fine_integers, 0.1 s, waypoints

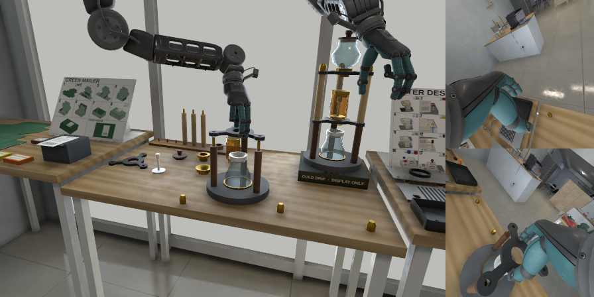R 173 122 941, -1 -4 -100, 95 -30 1, 73, tips 15 5 124, 23 91 127, 6 94 125, -10 43 56. L 450 327 1074, 0 -1 -100, -100 1 0, 69, tips 15 -5 125, 24 -89 126, 6 -89 125, -10 -40 66. Base. Camera 859 -290 1146, -84 44 -32, 46 89 1
17252,12191,94133,25099,18458,-394,7301,1452,452,12438,2309,9129,12714,635,9378,12508,-987,4307,5566,44978,32701,107359,22115,-22231,62,6938,1500,-468,12458,2410,-8927,12567,633,-8885,12529,-987,-4028,6598,0,0,0

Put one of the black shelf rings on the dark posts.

17175,12190,93895,25112,18457,-394,5902,1478,4138,11852,2220,8338,12922,603,6801,12109,-984,4219,5560,44916,32675,107346,22297,-22095,69,7012,1506,-477,12461,2402,-8973,12558,628,-8937,12527,-985,-3976,6516,4,4,-1
